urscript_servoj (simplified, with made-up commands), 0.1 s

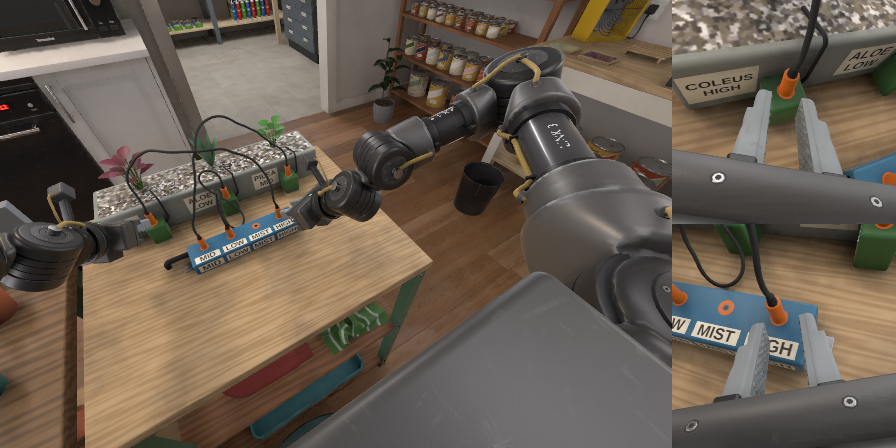R joints 97 46 -116 129 -28 -49 -58, 560 -186 73, 73 31 -61, 41 -91 2, 26. L joints 101 30 -121 105 -22 -34 -54, 670 117 87, 72 -36 -60, -44 -90 1, 21. Torso joints 637. Base. Camera 119 -41 530, 57 -34 -75, -52 -86 0
right: servoj([1.6876, 0.8087, -2.0325, 2.2446, -0.4914, -0.8483, -1.0094])
right: rq_move(196)
left: servoj([1.7679, 0.5277, -2.1104, 1.8411, -0.3825, -0.5905, -0.9498])
left: rq_move(206)
set_torso([0.637])
set_base([0.000, 0.000, 0.0000])

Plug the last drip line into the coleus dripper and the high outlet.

right: servoj([1.8943, 0.8642, -2.0636, 2.2950, -0.7276, -0.6422, -0.7911])
right: rq_move(175)
left: servoj([1.9200, 0.5784, -2.1174, 1.9709, -0.5799, -0.4974, -0.7882])
left: rq_move(173)
set_base([0.000, 0.000, 0.0002])
